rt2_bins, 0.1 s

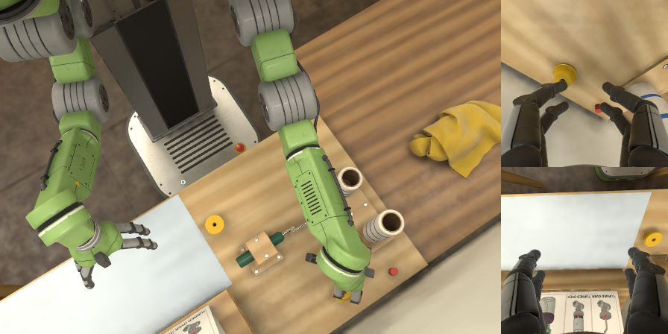R 421 -321 160, 21 0 -98, 0 100 0, 126, tips 18 -74 147, 18 74 147, -18 74 147, -18 -74 147. L 721 93 62, 22 19 -96, -65 76 0, 51, tips 18 34 146, 18 -33 147, -18 -34 147, -18 33 147. Base. Camera 638 -122 1135, -23 14 -96, 53 85 -1

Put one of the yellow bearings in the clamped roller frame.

0 128 128 128 128 128 128 0 128 128 128 128 128 128 128 128 128 128 128 128 128 121 127 127 128 115 167 128 132 129 128 123 130 128 123 130 128 133 130 128 128 128
